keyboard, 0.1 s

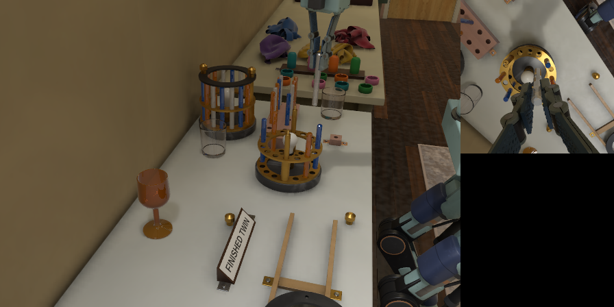R 212 345 1024, 0 100 1, 78 0 -63, 12. Base. Camera 669, 0 51 86, 100 0 0

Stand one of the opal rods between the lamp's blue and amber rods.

> d1 f21 s13 q1 x12
